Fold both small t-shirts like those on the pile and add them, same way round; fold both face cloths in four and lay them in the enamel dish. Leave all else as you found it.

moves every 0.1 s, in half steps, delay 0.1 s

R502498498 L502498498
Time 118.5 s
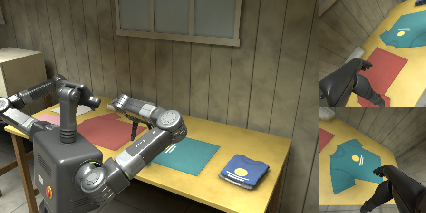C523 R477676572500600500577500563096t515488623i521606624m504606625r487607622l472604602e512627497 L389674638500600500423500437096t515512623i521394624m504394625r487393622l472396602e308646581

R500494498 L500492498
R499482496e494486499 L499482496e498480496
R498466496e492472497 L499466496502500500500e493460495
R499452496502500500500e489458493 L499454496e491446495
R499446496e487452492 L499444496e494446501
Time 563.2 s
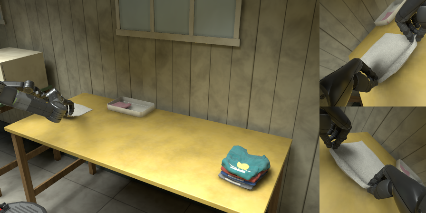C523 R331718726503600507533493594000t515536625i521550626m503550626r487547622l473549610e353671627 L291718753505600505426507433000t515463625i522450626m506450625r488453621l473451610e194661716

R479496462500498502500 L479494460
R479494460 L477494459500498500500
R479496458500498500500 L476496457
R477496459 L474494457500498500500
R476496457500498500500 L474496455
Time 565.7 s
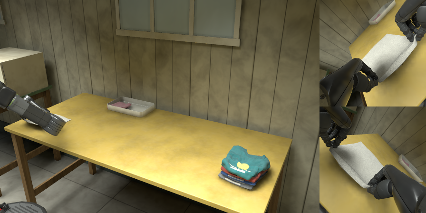C523 R306714682501600504527496596000t515536625i521550626m503550625r487547622l473549610e357678604 L264714706503600503430504429000t515463625i522450626m506450625r488453621l473451610e168665706

R497498490 L497498490
L499498496
hold
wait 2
R502492504496500502500 L502492504498500502500
R505486509495500505500 L507484509496500502500
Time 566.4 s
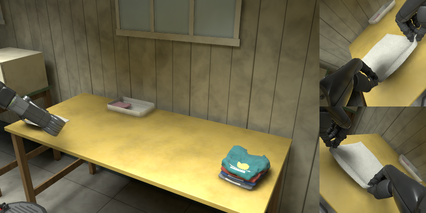C523 R305714681501600503527496596000t515536625i521550626m503550625r487547622l473549610e357678604 L264714705502600502431503428000t515463625i522450626m506450625r488453621l473451610e168665706

R510480515495500505500 L510480515494500503500
R512480517495500505500 L512480517492500503500
R514478518493500505500 L512480519493500505500
R515478520493500505500 L515478522493500505500
R515480522493500505500 L517478524491500505500
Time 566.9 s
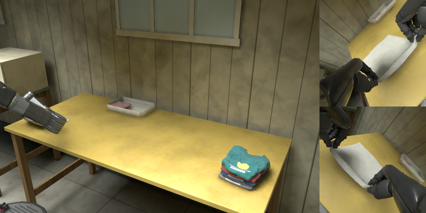C523 R308709685497600498527503596000t515536625i521550626m503549625r487547622l473549610e358675609 L266709709499600496431497428000t515463625i522450626m506450625r488453621l473451610e172662710

R517482524493500505500 L517482526490500503500
R520482528491500505500 L520482530490500503500
R520484532491500505500e506478528 L520486532491500505500
R522486533489500507500 L523486535491500505500
R525488537489500507500 L525488537491500505500
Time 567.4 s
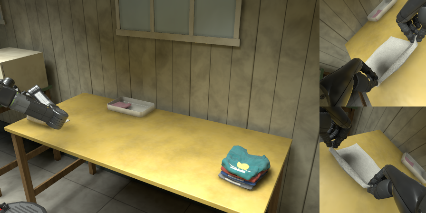C523 R312706692492599490527512596000t515536625i521550625m503549625r487547622l473549610e359670615 L271705716495599488431488428000t515463625i522450626m506450625r488453621l473451610e178659714

R525490537491502507500 L525492539489500505500
R523496535491502505500 L525496537489500505500
R525502535491500507500 L523502537489498505500
R525508535491500507500 L523508537491498505500
R525514535491502507500 L523514535490498503500e536494510
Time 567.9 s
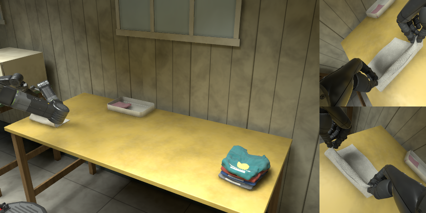C523 R318705702486597480526523594000t515536625i521550625m503549625r487547622l473549610e358668622 L277705726490597477433477430000t515463625i522450626m506450625r488453621l473451610e187658716

R522518533491502507500 L522516533490498503500
R522520529493502507500 L520520532490498503500
R517520526493502505500 L520520528490500503500
R517522524493502505500 L515522526490500503500
R513522521493500505500 L515522522493498505500
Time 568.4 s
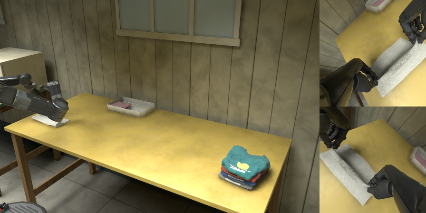C523 R323710710479594473526532591000t515536625i521550625m503549625r487547622l473549610e355667628 L283710735487594468434468432000t515463625i522450626m506450625r488453621l473451610e196658718

R512524519495500505500 L512526519495498505500
R510524517495502505500 L510524517494498503500
R512526515494502503500 L508526513494500503500
R507524511494500503500 L507524511494500503500
R507522509496500502500 L507522509494500503500
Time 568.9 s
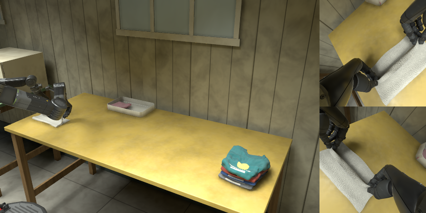C523 R326717714475591467525538589000t515536625i521549625m503549625r487547622l473549610e351667632 L285717739484591462436462434000t515463625i522450626m506450625r488453621l473451610e203660717

R505518507498502502500 L505518507
L502510504
hold
R500498498 L500498498500498500500
hold
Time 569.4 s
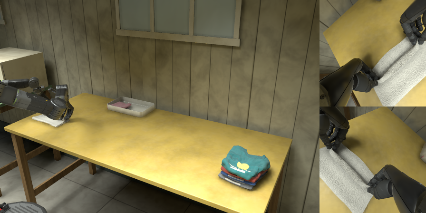C523 R327720716474590466525540588000t515536625i521549625m503549625r487547622l473549610e350668633 L286720741483590460436460434000t515463625i522450626m506450625r488453621l473451610e205661717

hold
R502498502t505541478i497479489m501491494r500503500l499502500 L502496502502500500500t505460478i496522489m499510495r499497501l499498500
R503496506504498498500t502519492i499497498m501506499r500511501l497513501 L505496505504502498500t502482491i498503497m498496499r499491501l497487501
R503494508508498497500t500491499i500519501m500518501r498528502l498526501 L505494507505502495500t500510499i500481501m498480501r499475501l498474501
R503494508508500497500t500479500i499524501m501522501r499528501l501526499 L505494505507500495500t500521500i499479500m497475501r499473500l500477500
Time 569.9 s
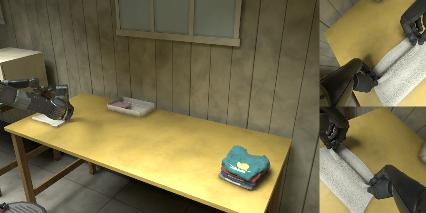C523 R327720717475591468525538589001t515537625i521553626m503553625r487554623l471557610e350668633 L287720742484591462436461434000t515462624i522447626m506447625r487447622l471443610e205661717

R503494508506500497500t500475500i499522499m502519500r501518499 L505494505507500495500t500526501i499475499m498478500r501481499l502485499
R503494508507500495500t500484500i500514498m501513499r502507498l502508499 L507496505508500497500t500516500i499486499r501491499l502492498
R503496508507500495500t500496500i500505499 L507496505508500497500t500504500i500494500m500496500l501495499
R503496506507500495500m500503500l500501500 L506494503507502495500
R505496507507500495500 L505494505507502495500t500499500i500501500
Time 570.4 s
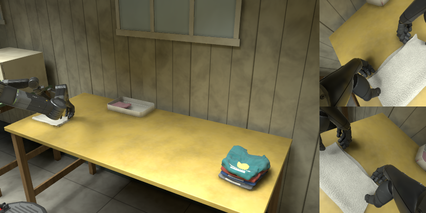C523 R329720720478594473526532591048t515515625i521578625m504577625r488578622l472580610e350668633 L289720744488594468435468432048t515485624i521422626m504422625r487422622l472421609e204661716

R503494508509498495500 L505496505507500495500
R503496508510498497500 L505496505507500495500
R503496506507500495500 L505496505509500495500
R503494506507500495500 L505494505509500495500
R501494504507500495500 L504494503510500497500
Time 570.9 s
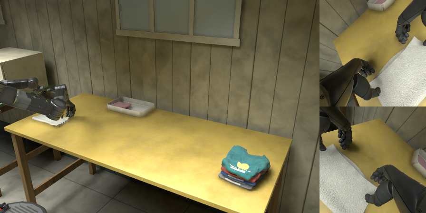C523 R330719722482596480527524593047t515516625i521578625m504578625r488578622l472580609e351668632 L291719746492596474433476430047t515484624i521423625m504422626r487422622l472420609e203661716

R502492502507498495500 L502492504508502497500
R500490500507498495500 L502490504507504495500
R502486500507498495500 L502486502507504495500
R502486498508496497500e511494493 L500484502509506495500
R502480498508494497500 L500480502509508495500
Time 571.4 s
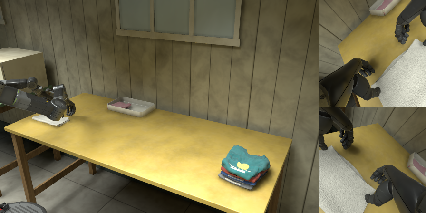C523 R330717723487598486526517595047t515516625i521578625m504578625r488578622l472580609e352668630 L291717747495598481430483430047t515484624i521423625m504422626r487422622l472420609e201661716

R502478498507494495500 L498476502507510495500
R502474498507492495500 L498474502507510495500
R503476496505492495500 L498476502507510495500
R501482496 L500484500506506497500
R500492498502498500500 L500490498
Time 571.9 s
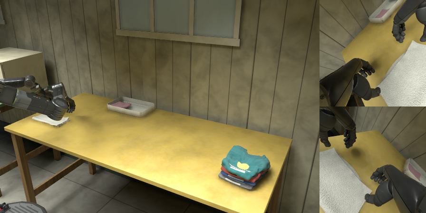C523 R331712723491599491521511597047t515516625i521578625m504578625r488578622l472580609e355666628 L291712749498599489424491435047t515484624i521423625m504422626r487422622l472420609e198660717

L500496498
hold
hold
R497496492500496500500 L500496498500506498500
R495496489500494498500 L498496498502512498500
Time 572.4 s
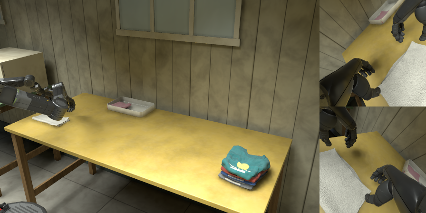C523 R331712723491599491519510598047t515516625i521578625m504578625r488578622l472580609e355667628 L291712749498599489423492437047t515484624i521423625m504422626r487422622l472420609e197660717

R492494487500492498500 L494496501502516498500
R490494487502490498500 L496496499501518496500
R490494485502488498500 L494496501501520496500e490490503
R488496483501486496500 L494496499501520496500
R488494485501486496500 L494496501501522496500
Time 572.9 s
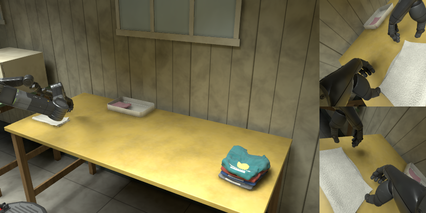C523 R329711720495599492510509599047t515516625i521578625m504578625r488578622l472580609e357666626 L290711749499600491414495450047t515484624i521423625m504422626r487422622l472420609e195658718

R488494485500486498500 L496498499501522496500
R486494484500484498500 L494496499501522496500
R486496484502484498500 L494496497501524496500
R484496484501484496500 L494496497499524496500
R482496484501482496500 L494496497499524496500
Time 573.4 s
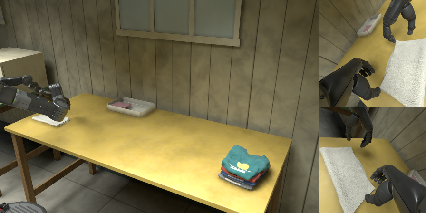C523 R326710716499600492497508600047t515516625i521578625m504578625r488578622l472580609e358666624 L289711749501600492405498469047t515484624i521423625m504422626r487422622l472420609e193658717

R482494484502482498500 L496496497501526496500
R482496484502482498500 L496498497501526496500
R480496484501480496500 L496498497499524496500
R478496487501478496500 L495498495499524496500
R478496487502480498500 L495498495499524496500
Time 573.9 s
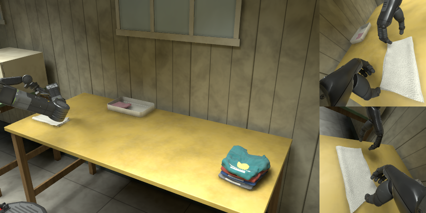C523 R321709713503600493480507598047t515516625i521578625m504578625r488578622l472580609e359666622 L288711749503600492400502490047t515484624i521423625m504422626r487422622l472420609e194658717

R476498487502480498500 L497498492499526496500
R476498489501478496500 L497498492499526496500
R473498491501478496500 L495502491499526496500
R463498495502476498500 L495504489499526496500
R453500498502474498500 L494504487499526496500
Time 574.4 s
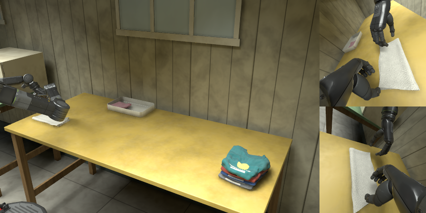C523 R314710711507600496461507592047t515516625i521578625m504578625r488578622l472580609e359666623 L287711747505599490401506513047t515484624i521423625m504422626r487422622l472420609e196660717

R444500503501474496500 L492506487499524496500
R440502508501474496500 L492508485499524496500
R437502510501474496500e477498537 L494508487499522496500
R433502513504474498500e473498540 L494506487500520498500
R433502515504476498500 L495508489500518498500
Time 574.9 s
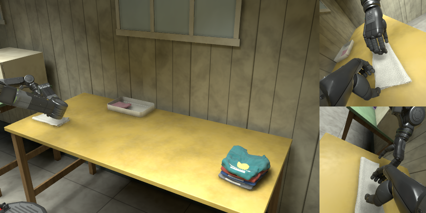C523 R299711713511599499441507581047t515516625i521578625m504578625r488578622l472580609e353666631 L285714744506599489406509533047t515484624i521423625m504422626r487422622l472420609e199661716

R433504515502476498500 L496508488500516498500
R440504516502478498500 L499508492498512498500
R443504515504480498500 L499508494500508500500
R453504514504482499500 L499508496500506500500
R457504514502484500500 L499508494500504500500
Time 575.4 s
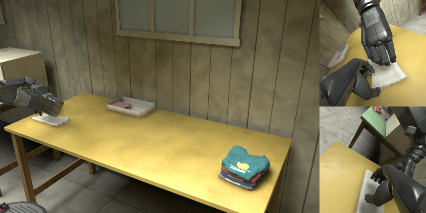C523 R284712718513599504427507568047t515516625i521578625m504578625r488578622l472580609e344666640 L285716743506599488410510543047t515484624i521423625m504422626r487422622l472420609e201662716

R465504513502488500500 L499508496500504500500
R473504512502490500500 L501508496500504500500
R477506511502490500500 L501508496
R481506508502492498500 L501508496500502500500
R483506506502492498500 L499510496500502500500
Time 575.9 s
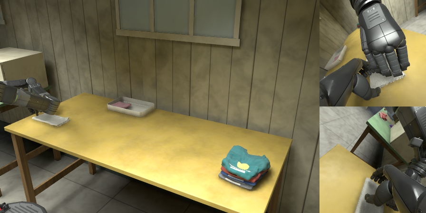C523 R276714722513599506421507561047t515516625i521578625m504578625r488578622l472580609e338666645 L285719742506599487411511545047t515484624i521423625m504422626r487422622l472420609e203663715

R485506506502494500500 L499510496
R485508506502494500500 L501508496500502500500
R489508505500496500500 L502508498
R490506503500496500500 L502508498
R490506503502496500500 L501506496
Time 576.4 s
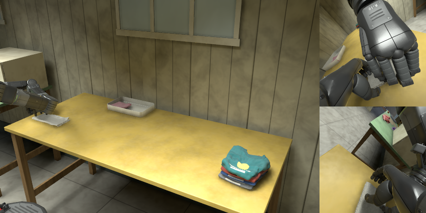C523 R273716724514599507418507557047t515516625i521578625m504578625r488578622l472580609e335666647 L285722742505599487412511546047t515484624i521423625m504422626r487422622l472420609e204664715

R492506501 L501506496
R494506501500498500500 L500506498
L500502498
hold
hold
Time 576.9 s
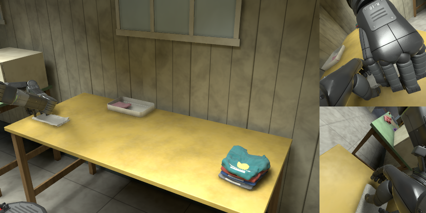C523 R271718725514599507417507556047t515516625i521578625m504578625r488578622l472580609e333667648 L285723742506599487412511546047t515484624i521423625m504422625r487422622l472420609e205665714

hold
L501500496500500498500t500495500i500505500m500505500r500505500l500505500
L503500496
L505500495499500496500t500495500i500505500m500505500r500505500l500505500
L505500495498500496500t500496500i500505500m500506500r500505500l500505500
L505500495t500496500i500505500m500505500r500505500l500505500e504496501
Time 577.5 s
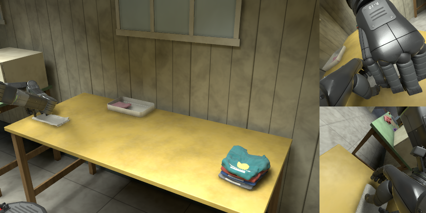C523 R271718724514599507417507556047t515516625i521578625m504578625r488578622l472580609e333667648 L286723742508599486412514546036t515479624i521429625m504428626r487428622l472427609e205665714

L505502495498502498500t500496500i500505500m500505500r500505500l500505500
L503502496499500496500t500495500i500506500m500506500r500505500l500505500
L505502495499500496500t500495500i500506500m500506500r500505500l500505500
L503502496498500496500t500495500i500506500m500506500r500505500l500505500
L505502495498500496500t500494500i500506500m500506500r500505500l500505500
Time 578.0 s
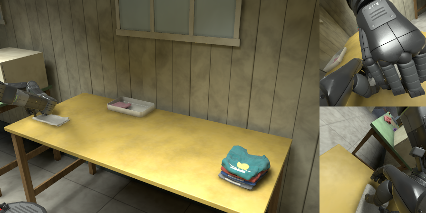C523 R271718724514599507417507556047t515516625i521578625m504578625r488578622l472580609e333667648 L287723741511598484413517546024t515475625i521437626m504436626r487436622l472435609e205665714

L505502493498500496500t500494500i500506500m500506500r500505500l500505500
L505502493t500494499i500507499m500507499r500505500l501505500
L505502493498500496500t500494499i500507499m500507499r500505500l501505500
Lt500494499i500507499m500506499r500505500l500505500
L503502496500500498500m500506500r500505500l500505500
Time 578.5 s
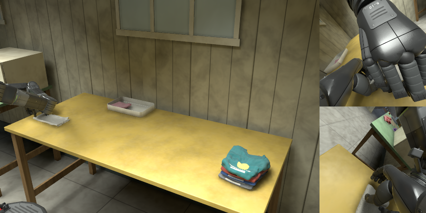C523 R271718724514599507417507556047t515516625i521578625m504578625r488578622l472580609e333667648 L288723740514597483413521546011t515470625i521445626m504443626r487444622l473443609e206666714

L505502495500500498500t500498500i500506500m500501500r500506500l500505500
L505502495498500496500i500505500r500506500l500505500
L505502493498500496500i500506499r500506500l500505500
Lt501489497i499505498m500503499
Lt503473490i498513494m500508497
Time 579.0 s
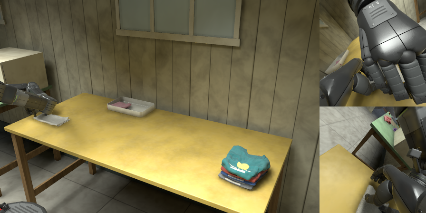C523 R271718725514599507417507556047t515516625i521578625m504578625r488578622l472580609e333667648 L289723740516597481414523546006t515469625i521450626m504446625r487452622l472450609e206667713

Lt505460480i498520489m500511495
Lt506458477i498523487m501511494
Lt506460478m501510495
hold
Li497525488m500511495
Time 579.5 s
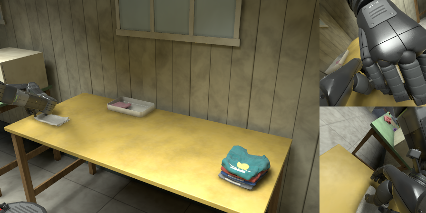C523 R271718724514599507417507556047t515516625i521578625m504578625r488578622l472580609e333667648 L289723740517597481414523546000t516463623i522448626m504449624r487453622l472451609e206667713

Lt505461478
Li497526487
Lt505460478i497527487m502511495
Li497527486
L502500498500500502500t506459477
L504496498501500504500i497527486m503511495
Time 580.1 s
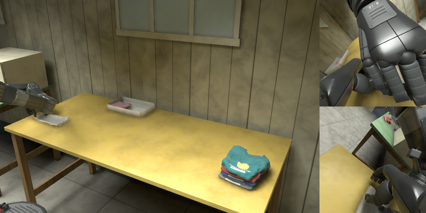C523 R271718724514599507417507556047t515516625i521578625m504578625r488578622l472580609e333667648 L290723739516597481414523546000t515463624i521449626m502451624r487453622l472451609e206667713

L505490495501500506500
L505484495501500508500m503511494
L507480495499502510500
L507478495499502510500
L509478493499500510500t505458477
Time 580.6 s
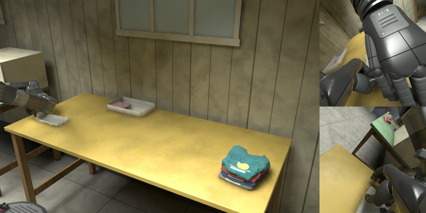C523 R271718725514599507417507556047t515516625i521578625m504578625r488578622l472580609e333667648 L291720739509598481413517546000t516463624i521449626m502451625r487453622l472451609e208664714

L507478493501500510500
L507478495501500508500
L505484495501502506500
L505488495501502504500t506458476
L504492498500500502500
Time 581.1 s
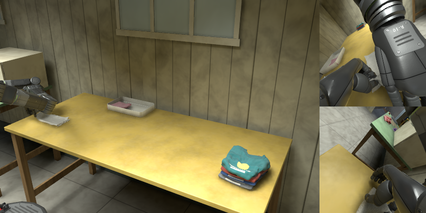C523 R271718724514599507417507556047t515516625i521578625m504578625r488578622l472580609e333667648 L292716738503598481412512547000t516462624i522448626m502451625r487453622l472451609e210661716

hold
hold
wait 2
R504496501502500500500 L501498496500500502500i496528485
R507494507 L501496496
R511492511 L504494498500500502500
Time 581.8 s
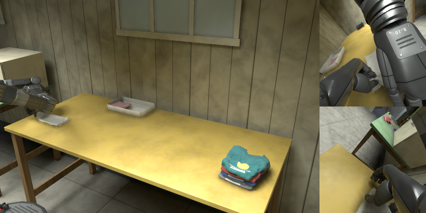C523 R272718725514599508417507556047t515516625i521578625m504578625r488578622l472580609e333667648 L292716738502598481412511546000t516462624i522447626m502451625r487453622l472451609e211661716

R512494513502502500500 L502494498500500502500t505459476
R512496513 L502492498
R509496511 L504492498501500504500
R509498509502502498500 L504492498
R509500507 L504492498501500504500
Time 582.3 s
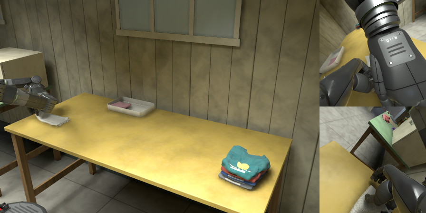C523 R274717729515599509418507557047t515516625i521578625m504578625r488578622l472580609e332665649 L293714738500598481412509546000t516462624i522447626m502451625r487453622l472451609e212660716

R509506505502502500500 L502492500
R506510503502502500500 L504492498
R506514501 L504494498500500502500
R504512499502502498500
L502496498
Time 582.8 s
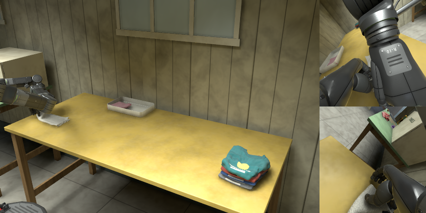C523 R276720730516598510419507558047t515516625i521578625m504578625r488578622l472580609e332666649 L293713738498598481412507546000t516462624i522447626m502451625r487453622l472451609e213659716

R500502498502500500500
R500498498
hold
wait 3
L499496496
hold
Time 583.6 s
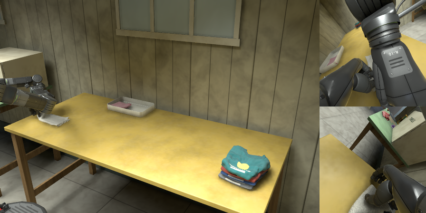C523 R276720730516598510419507558047t515516625i521578625m504578625r488578622l472580609e332667649 L293713738498598481412507546000t516462624i522447626m502451625r487453622l472451609e213659716

L499498496
hold
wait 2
R500500498498500496500
R500502500495500493500 L500496498500502502500
R500502502492500487500
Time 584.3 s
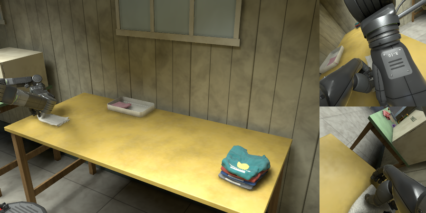C523 R276721730518598508419510558047t515516625i521578625m504578625r488578622l472580609e331666650 L293713738498598481412507547000t516462624i522447626m502451625r487453622l472451609e213659716

R500502502490500485500 L502498498498500502500
R500504502490500487500e479476525
R500504500493500491500t500503500i500497500m500498500r500497500l500498500 L502496498498500500500
R502500500495500495500t500505499i500498500m500499500r500494500l500495500e494478515 L502496498498500500500
Rt500513498i500494499m500497500l500495500e501482510 L502498498498500502500
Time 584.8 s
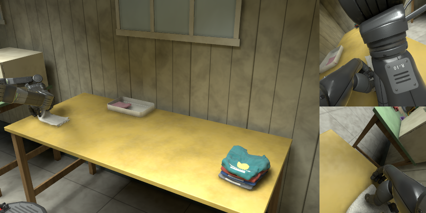C523 R276722731528596501421522557043t515518625i521576625m504577625r488575622l472577609e326661655 L293713738497598479412507546000t516462624i522447626m502451625r487453622l472451609e214659716

R504498498t500503500i500497500m500496500r500498500l500497500 L502498498498500502500
R505500495t500506499i500496500m500498500r500497500l500497500e506490503
R505498495t501517496i500490498m500494499r500496500l500496500 L500496498498500500500
Rt500502500i500497500m500496500r500495500l500496500
R501500496i500498500m500496500 L500498498498502502500
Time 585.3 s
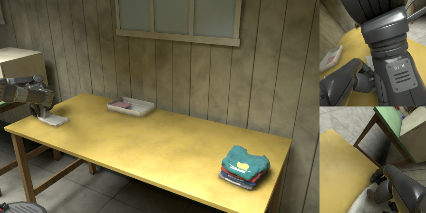C523 R277722731528596501421522557019t516534622i521566624m504570625r488569622l472571609e328659655 L293713738496597478412507546000t516462624i522447626m502451625r487453622l472451609e215659716

R503500496t500495502i500502501m500501501r500497500l500497500
Rt501515496i500493498m500497499l500497500
Rt503529490i500486496m500493498r500498500
Rt502523492r500498500l500497500
Rt501507498i500496500r500497500l500497500
